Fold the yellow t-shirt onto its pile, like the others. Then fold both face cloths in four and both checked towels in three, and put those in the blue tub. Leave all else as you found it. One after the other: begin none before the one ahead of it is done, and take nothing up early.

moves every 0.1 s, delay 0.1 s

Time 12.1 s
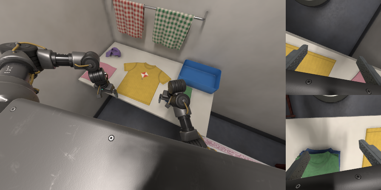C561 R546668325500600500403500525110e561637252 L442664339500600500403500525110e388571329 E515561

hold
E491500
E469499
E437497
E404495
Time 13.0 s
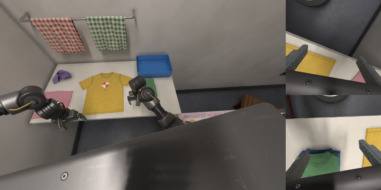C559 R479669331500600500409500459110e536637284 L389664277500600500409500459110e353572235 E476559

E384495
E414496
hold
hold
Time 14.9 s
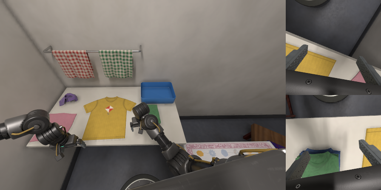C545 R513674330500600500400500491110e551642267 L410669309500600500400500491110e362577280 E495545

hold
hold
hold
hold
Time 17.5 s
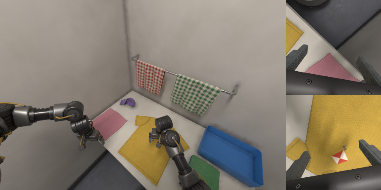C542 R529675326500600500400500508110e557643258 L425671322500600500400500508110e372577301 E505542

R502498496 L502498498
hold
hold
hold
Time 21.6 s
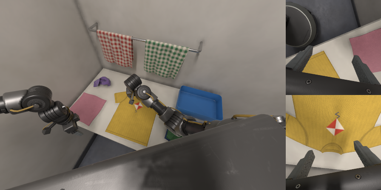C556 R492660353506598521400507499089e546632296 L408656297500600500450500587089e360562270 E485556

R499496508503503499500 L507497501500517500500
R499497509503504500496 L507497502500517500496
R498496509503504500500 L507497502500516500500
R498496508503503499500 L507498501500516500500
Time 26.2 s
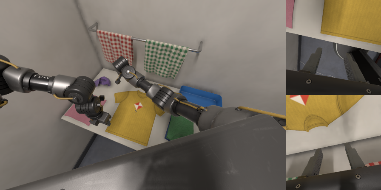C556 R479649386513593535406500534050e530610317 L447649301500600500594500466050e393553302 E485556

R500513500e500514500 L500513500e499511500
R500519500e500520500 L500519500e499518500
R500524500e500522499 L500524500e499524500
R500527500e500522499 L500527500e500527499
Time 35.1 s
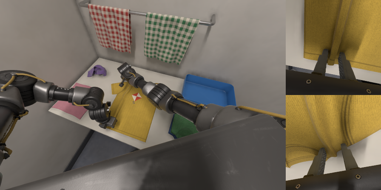C556 R479668394511594532405501531034e523605318 L451669303500600500595500468024e398569302 E485556

hold
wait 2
R501505500 L500502500
hold
R501504500 L500503500
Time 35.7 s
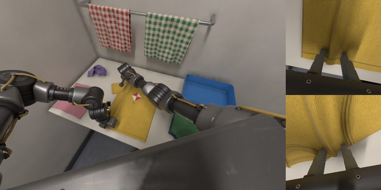C556 R479668394511594532405501531034e523605318 L451669303500600500595500468034e398569303 E485556

hold
hold
hold
hold
R501505500
hold
R501504500
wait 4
R501505500
hold
R501504500
hold
hold
R501505500500500500494 L500503500500500500494
hold
R501504500
hold
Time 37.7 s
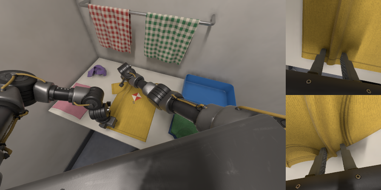C556 R479668394511594532405500531028e523605318 L451669303500600500595500468028e398569303 E485556

R501504500499500499494 L500503500500500499495
hold
R501505500 L499503500500500500497
hold
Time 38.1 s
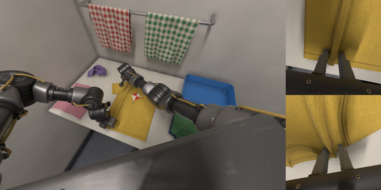C556 R479668394512594532405501531022e523604318 L451669303501600500595499468021e397569302 E485556

R502504500500500500495 L500502500499500500497
hold
R501504500499500500497 L499503500500500500497
hold
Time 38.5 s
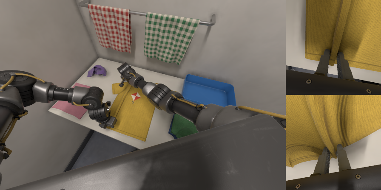C556 R479668394511594532405501531014e523605318 L451669303501600500595499468015e397569302 E485556

R501505500500500499497 L500503500500500500496
hold
R501504500499500500497
hold
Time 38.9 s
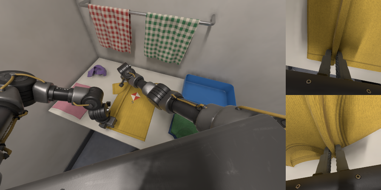C556 R479668394512594532405501531008e523605318 L451669303501600500595500468012e397569302 E485556

R502504500500500500497 L500503500499500500496
hold
R501505500
L500502500
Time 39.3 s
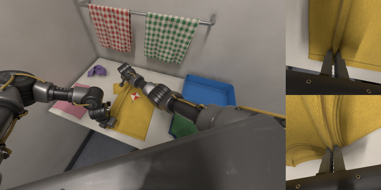C556 R479668394511594532405500531004e523605318 L451669303500600500595499468007e397569302 E485556

hold
R501504500 L500503500
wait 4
R501505500
hold
hold
R501504500
hold
hold
hold
R501505500
hold
hold
R501504500
hold
hold
hold
R501505500
hold
hold
R501504500
hold
hold
hold
R501505500
hold
hold
R501504500
hold
hold
hold
R501505500
hold
hold
R501504500
hold
hold
hold
R501505500
hold
hold
R501504500
hold
hold
hold
R501505500
hold
hold
hold
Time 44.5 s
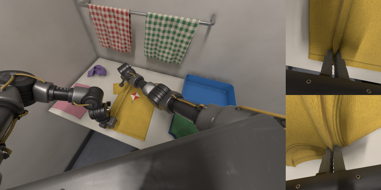C556 R479668394511594532405501531004e523605318 L451669303500600500595500468007e397569302 E485556

R501499500 L499497500
R501493500 L498490500500499500500
R501483500 L498483501500499501495
R499475500 L497476501
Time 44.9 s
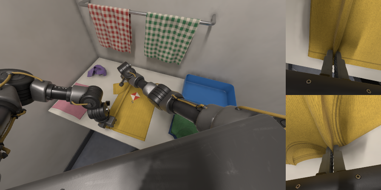C556 R480664393511594532405501531004e525606317 L450664303500600500595500469006e397566302 E485556

R498471500501501502500 L496471501501500502500
R498469501502501504500 L495469501501501502500
R497469501503501505500 L495469502500501502500
R496469501503501505500 L494469503500501502500e500468502
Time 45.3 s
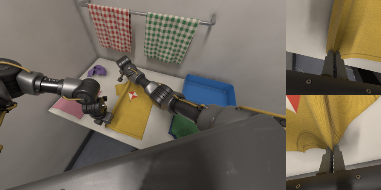C556 R478651394507594535405495532004e527607318 L448651303498600501595503468003e396556303 E485556

R495469501503501505500e502500501 L493468503500501502500e503460502
R495469501503501505500e501498503 L492469502501501502500e503460500
R494470501503501505500e500497504 L492469502501501502500
R494469502503502505500 L492469503500501502500
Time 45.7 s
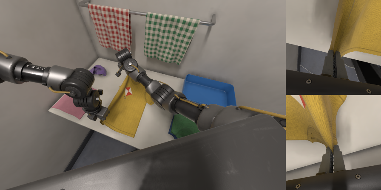C556 R476638394500592539407486533004e528607319 L445638305495600503594506467003e395539303 E485556

R493470502503501506500 L491470503500501503500
R493470503504501507500 L490470504501501503500e501465493
R492471503505501507500 L490470504501500503500e503459491
R491471502505501508500 L490471503501500503500e502465490
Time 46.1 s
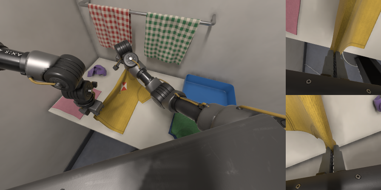C556 R473625396492590544409475534004e527605320 L441624306491600504594510466003e395524299 E485556

R490470503504501508500 L489471504501500503500
R489471504504501508500 L487471504501500503500
R487471504505500508500 L486471505501500504500
R487471505505500508500 L486472505500500504500
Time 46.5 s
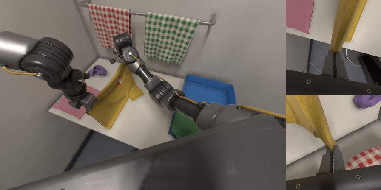C556 R468612397482585550413462533004e525603320 L436612308487599505593514466003e394513294 E485556

R487471505505501508500 L486471506501500503500e500468482
R486472504505501508500 L486471506501500503500e502466480
R485472505505501508500 L485471505501500504500e499473482
R484472506505501508500 L483473505501500504500e496480483
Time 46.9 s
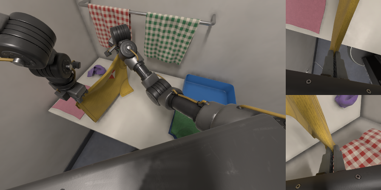C556 R462599399473578556419450531004e520599321 L429599311482598507592519466003e393500286 E485556

R482473506505501508500 L482473506501500503500e495482483
R482473506505501508500 L482473507501500503500e495483483
R483475506505501508500 L484475506501500503500e500481483
R486478505504500507500 L486478505501499503500e504479483
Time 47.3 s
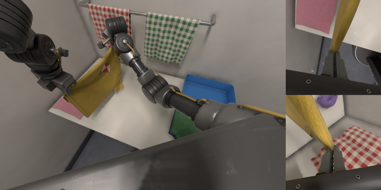C556 R454588402465571561426439528004e516594321 L422588313478597508591523466003e391493278 E485556

R489482504503500505500 L489482505e504484486
R492488503503500504500 L492488503501500502500
R495494502 L495494502
R498498501
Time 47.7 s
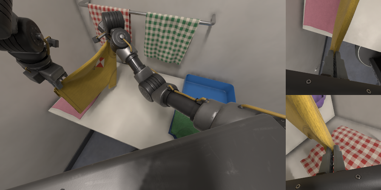C556 R450582403460566564430434525004e513591321 L418582315476597509591526467003e392488274 E485556

hold
hold
hold
hold
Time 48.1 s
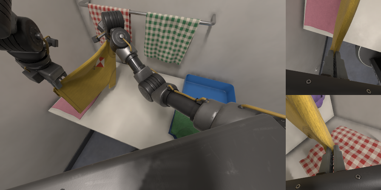C556 R450582403460566564430434525004e513591321 L418582315475597509591526467003e392488274 E485556

hold
hold
hold
hold
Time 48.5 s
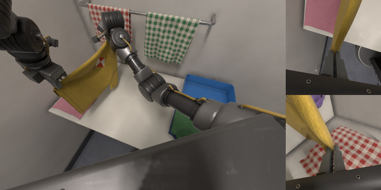C556 R450582403460566564430434525004e513591321 L418582315475597509591526467003e392488274 E485556

hold
hold
hold
hold
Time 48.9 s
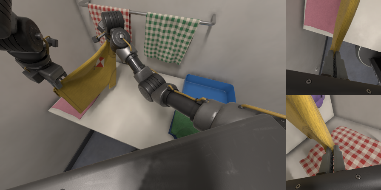C556 R450582403460566564430434525004e513591321 L418582315475597509591526467003e392488274 E485556

hold
hold
hold
hold
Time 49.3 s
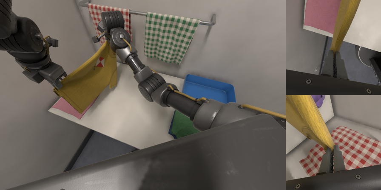C556 R450582403460566564430434525004e513591321 L418582315475597509591526467003e392488274 E485556

hold
hold
hold
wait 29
Re505500504
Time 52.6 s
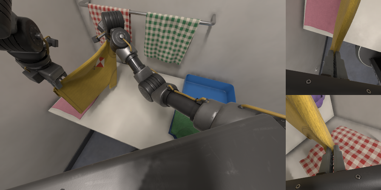C556 R450582403460566564430434525004e513591321 L418582315475597509591526467003e392488274 E485556

Re509501506
Re510500507
Re509499507
Re507496507
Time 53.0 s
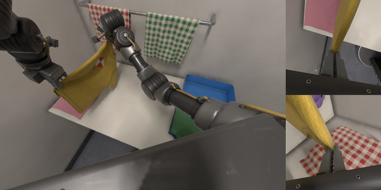C556 R450582403461566564430434525004e517591324 L418582315475597509591526467003e392488274 E485556

Re507494508
Re507492509
Re507492509
Re507489510
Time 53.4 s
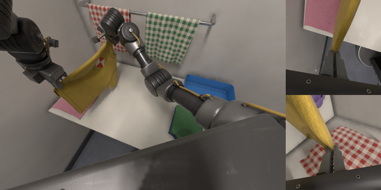C556 R450582403461566564430434525004e521588328 L418582315475597509591526467003e392488274 E485556

Re507486511
Re508484512
Re508482512
R500499500e509479512
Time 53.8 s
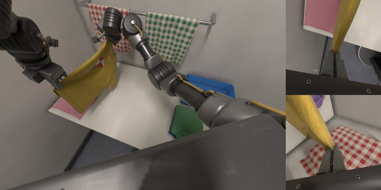C556 R450582403461566564430433525004e524582333 L418582315475597509591526467003e392488274 E485556

Re511478513
Re511475513
Re512473513
R502500500e511478510 L502500499
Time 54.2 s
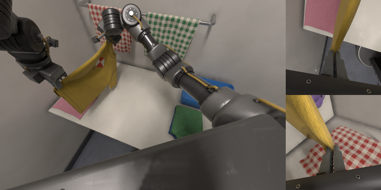C556 R450582403461566564430433525004e529572338 L418582315475597509591526467003e392488274 E485556

R506502499e507492504 L505503498
R510505499e507505501 L509506497
R515508499499500501500e511511501 L514508496
R518510498 L518510496500501500500
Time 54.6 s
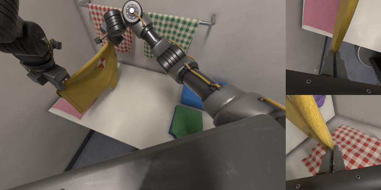C556 R454584403460566564430433526004e534572340 L421585313475597509591526467003e394488277 E485556

R519512496 L519513494499501499500
R519513495499499500500 L519515493
R518514494498499499500 L518516493
R518516494498499499500 L518516493500500499500
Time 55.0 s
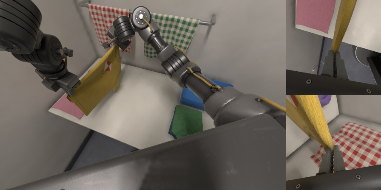C556 R463590401460567562430434526004e539579340 L429591311476597508591525466003e399491283 E485556

R517516494498499499500 L518516493
R517518494498499498500 L518517493499500499500
R517518494 L517518494499500498500
R517518493498499499500 L517519494
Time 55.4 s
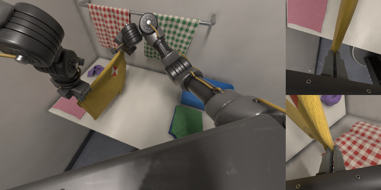C556 R470598398460569560428436527004e544586338 L437599308478597507591523466003e404496289 E485556

R517519494498499499500e515510499 L516519493500500499500e516510514
R517519494498499498500e519507500 L517519493500500499500e517510514
R517520493498499498500e520507500 L517518493500500499500
R516520493498499499500e519508498 L517519494500500499500
